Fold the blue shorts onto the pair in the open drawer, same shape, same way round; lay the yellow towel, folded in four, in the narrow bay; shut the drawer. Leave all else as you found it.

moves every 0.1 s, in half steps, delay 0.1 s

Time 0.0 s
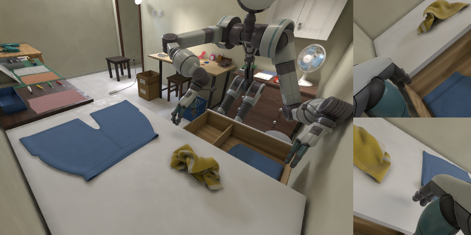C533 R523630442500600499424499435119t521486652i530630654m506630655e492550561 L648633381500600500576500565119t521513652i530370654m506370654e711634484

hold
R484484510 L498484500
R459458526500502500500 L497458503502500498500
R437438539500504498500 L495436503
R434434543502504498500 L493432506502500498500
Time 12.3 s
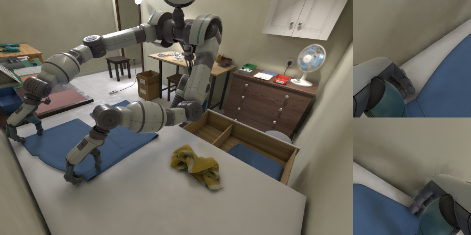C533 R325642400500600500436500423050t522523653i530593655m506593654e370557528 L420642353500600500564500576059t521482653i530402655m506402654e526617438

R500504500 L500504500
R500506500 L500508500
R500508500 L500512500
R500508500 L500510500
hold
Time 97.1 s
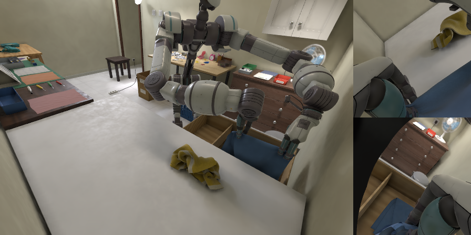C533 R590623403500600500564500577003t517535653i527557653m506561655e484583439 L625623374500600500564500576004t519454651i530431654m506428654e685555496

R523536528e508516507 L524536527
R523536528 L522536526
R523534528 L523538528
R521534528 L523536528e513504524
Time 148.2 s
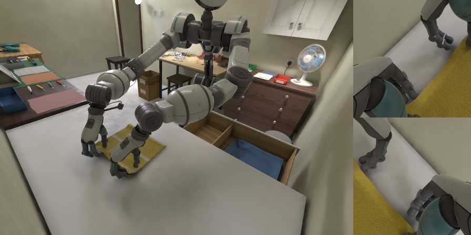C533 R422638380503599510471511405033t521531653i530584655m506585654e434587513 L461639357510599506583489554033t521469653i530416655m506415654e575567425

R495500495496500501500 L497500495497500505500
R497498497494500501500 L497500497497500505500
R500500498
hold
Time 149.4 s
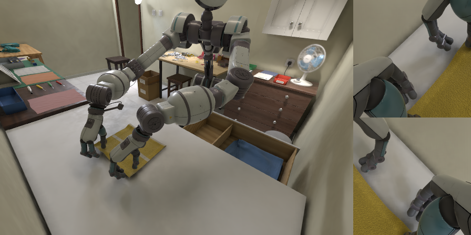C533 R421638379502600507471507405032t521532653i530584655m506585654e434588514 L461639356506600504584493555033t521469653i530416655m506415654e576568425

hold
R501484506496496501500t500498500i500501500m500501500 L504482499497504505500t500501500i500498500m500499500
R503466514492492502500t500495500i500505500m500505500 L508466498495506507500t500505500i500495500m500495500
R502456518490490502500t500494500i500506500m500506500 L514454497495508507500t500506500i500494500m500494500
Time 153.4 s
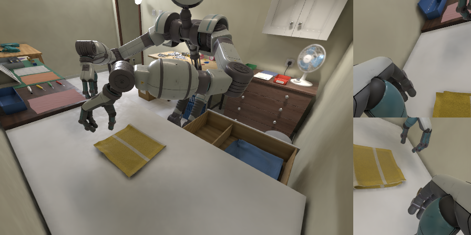C533 R389605455500600500515500401045t521525653i530590655m506591655e378587588 L432605381500600500600500506045t521475653i530409655m506409654e566558409

hold
R498502500
hold
hold
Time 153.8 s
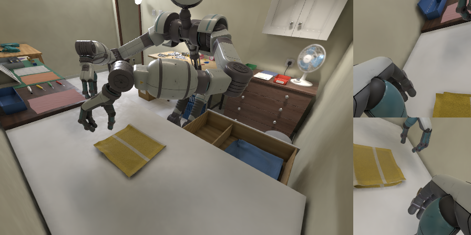C533 R388606455500600500515500401045t521525653i530590655m506591655e378587588 L431605381500600500600500506045t521475653i530409655m506409654e566558409

hold
hold
R526512488500488500500 L490512510500510500500
R554524474500474500500 L482526522500522500500
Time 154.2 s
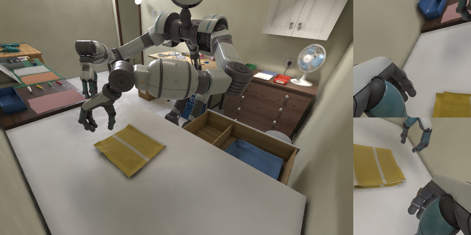C533 R389606455500600500516500401045t521525653i530590655m505591655e378587588 L431605381500600500600500506045t521475653i530409655m506409654e566558409

R570532464500468500500 L477534528500528500500
R568530465500468500500 L477532526500526500500
R566530467500470500500 L477532526500526500500
R567530469500470500500 L477532528500526500500
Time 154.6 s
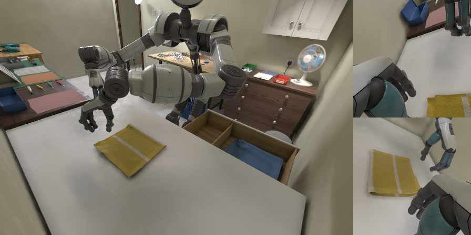C533 R403612448500600500537500407045t521525653i530590655m506591655e381590580 L427612387500600500599500487045t521475653i530409655m506409654e561562410

R567530469500468498500 L477530528500526500500
R567530469500468498500 L477530528500528498500
R566530467500468498500 L479532525500528498500
R568530466500470500500 L477532526500526500500
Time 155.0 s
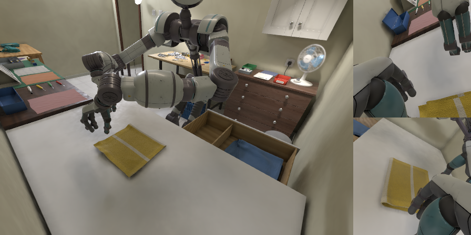C533 R417618441500600500558500418045t521525653i530590655m506591655e385594569 L422618392500600500594500467045t521475653i530409655m506409654e554566412

R569530468500470500500 L477532528500526500500e463510508
R567530469500468500500 L479530527500526500500
R566530467500468500500 L477528528500526500500
R563528470500472500500 L479530525500524500500
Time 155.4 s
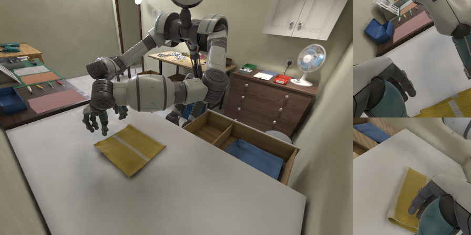C533 R431625435500600500575500433045t521525653i530590655m506591655e391597558 L418625398500600500586500450045t521475653i530409655m506409654e546568414

R541518481500482498500 L485518516500516500500
hold
L500498502
hold
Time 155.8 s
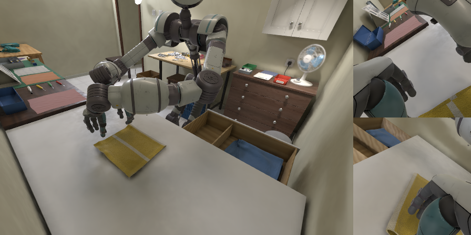C533 R438628431500600500582500442045t521525653i530590655m506591655e395598550 L415628401500600500581500442045t521475653i530409655m506409654e540570415

hold
hold
R500500498 L502502498
R500500498
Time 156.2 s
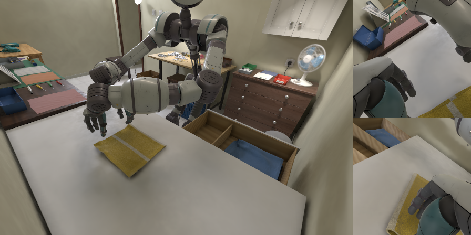C533 R438628431501600500581500442045t521525653i530590655m506591655e395598550 L415628401500600500581500442045t521475653i530409655m506409654e541570415

hold
L500500500
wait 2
R500520500497500497500e500506510 L506520507497500497500
R498540502494500493500 L512538516496500493500
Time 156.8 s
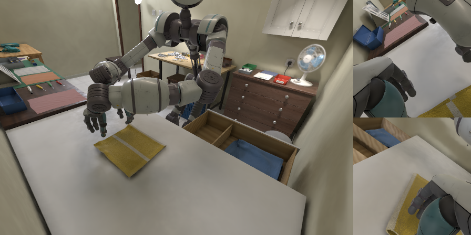C533 R438628431501600500581500442045t521525653i530590655m506591655e395598550 L415628401500600500581500442045t521475653i530409655m506409654e541570415

R499552504494500491500 L515550521494500491500
R498546502494500491500 L512546518494500493500
R500534502495500495500 L509536512
R500524500 L503524505500500498500
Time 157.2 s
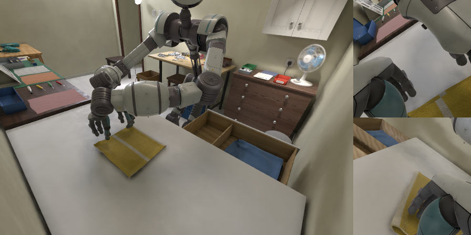C533 R437637431506600496581493442045t521525653i530590655m506591655e397603554 L418637404505600496581494442045t521475653i530409655m506409654e542573416

R500516500 L500518500
R500518500 L500520500
R500518500 L500520500
R500516500 L500516500e500500500
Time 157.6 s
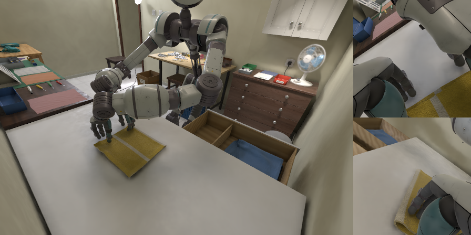C533 R438641431507600495581492442045t521525653i530590655m506591655e398605556 L419642405506600496581493442045t521475653i530409655m506409654e542575417

R500510500 L500510500
hold
Ri500500499
Rt501500500
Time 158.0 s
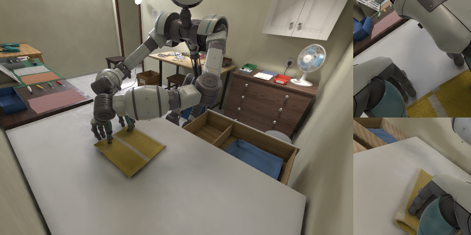C533 R438642431507600495581492442045t521525653i530590655m506591654e398605556 L419644405506600496581493442045t521475653i530410655m506409654e541575417

R500508500500500498500t501503500i500497500m500498500 Lt501496500i500501500m500502500
R500510502497500495500t500505500m500495500 L500506498t501493500i500505500m500505500
R498510502494500491500i500496500 L500508498m500505500
R500512500496500493500i500495500m500495500 L502508498t500494500i500505500m500505500
R502512498499500494500t501505500i500495500m500495500 Lt500495500i500505500m500505500
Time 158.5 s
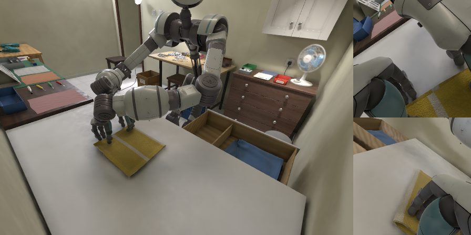C533 R437642431509599493581489442041t521526653i530588655m506587654e398606557 L419644405506600496581493442037t521471654i530413655m506413654e541575417

R505512495i500495500m500495500 L503508495t500495500i500505500m500505500
Rt501505500i500495500m500495500 Lt500494500i500505500m500505500
R505514497t501505500i500495500m500495500 L501508496t500494499i500505500m500505500
Rt500506500i500495500m500495500 L501508496t500494499i500505500m500505500
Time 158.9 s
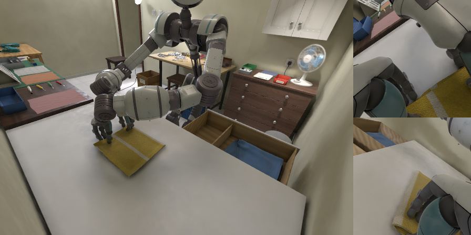C533 R438642431510599493581487442033t521528653i530582655m506581655e399606557 L419644404506600496581493442027t521467654i530419655m506419655e542575417

R505514497i500494500m500495500 L501508496t500498499i500505500m500505500
Rt501506500i500494500m500495500 L502508498i500505500m500505500
R505514495t501506500i500494500m500494500 L502508498i500506500m500506500
Rt501507500i500494500m500494500 L503506495i500506500m500506500
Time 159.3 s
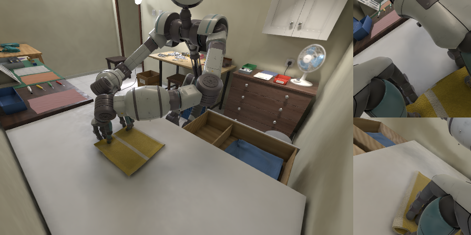C533 R438642431510599493581487442023t521532654i530575655m506576655e399606556 L420644404506600496581493442019t521464653i530425655m506425655e542575417

R503514497t500507500i500493500m500494500 Lt500501501i500506500m500506500
R503514497t500508499i500492499m500494499 L503506495i500506499m500506499
R503514497t500504499i500491499m500493499 Lt500501500i500507499m500507499
R503514497i500496498m500493499 L503508495i500507499m500506499
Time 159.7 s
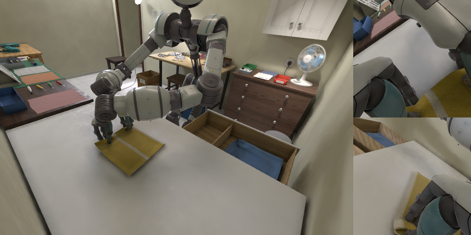C533 R439642430511599492581487443015t521534654i530571656m505570655e399607556 L420644404506600496581493442013t521464653i530431655m506432655e542575417

R503514497m500494499 L503508495m500506500
Rt501511498i499492497m501498498 Lt500499500i500505499m500502499
R502514498t502521495i499485496m501496497 Lt501489498i500507497m500503498
Rt504530491i499480493m501493495 Lt502479495i499513495m501505497
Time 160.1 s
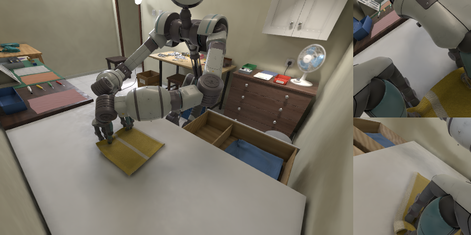C533 R440642430511599492581487443013t520533654i530568655m505566655e400607556 L421644403506600496581493442008t521465653i530435655m506438655e543575417

Rt504526492i499483493m501493497 Lt503472491i499517492m501508496
Rt504524492m500493497
Rt504524491i498484493 Lt502475492i499517493m500507497
R498512500t504525491i499483493m500492497
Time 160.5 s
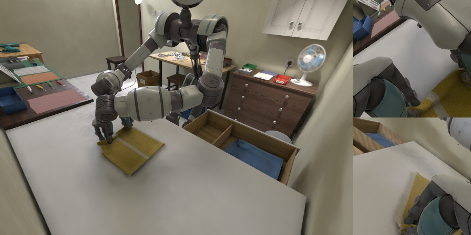C533 R440642429511599492581486443001t520542653i530562654m506564653e400607556 L421644403506600496581493442001t522460652i531437654m506440653e543575417

Lt502475492i497517493
Ri498483493m501492497 Lt502474491i496517493m501507497
Rt503526491 L500508498i497518492
Ri492487494m501492497 Lt502473491i498519492
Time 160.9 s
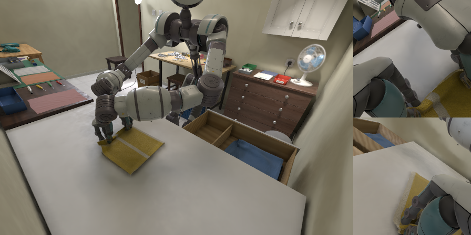C533 R440642429512599492581486443000t521542653i537559654m505563653e400607556 L421644403506600496581493442000t522460653i530438655m506442653e543575417

Rt503527491i492487494 Lt503473491
Ri493485493
Rm501491496 Lt502472490
R502506500503500503500t505527491 L502500498500500502500i495516493
